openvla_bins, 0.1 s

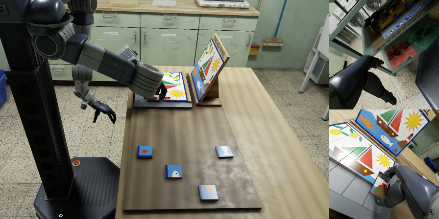R -51 -63 1235, -3 81 59, 100 -1 6, 54, tips 15 11 124, 24 81 125, 6 81 126, -10 42 56, -22 42 51. L -368 72 1633, -5 81 59, -100 -1 -7, 96, tips 15 12 123, 21 -106 124, 4 -106 125, -13 -107 122, -28 -104 102. Base. Camera 1541, 5 -81 -59

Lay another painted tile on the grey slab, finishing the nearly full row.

128 127 126 128 134 121 164 128 127 128 128 129 128 128 129 128 128 127 129 128 127 129 128 128 128 128 128 128 255 128 128 128 128 128 128 128 128 128 128 128 128 128 128 128 128 128 128
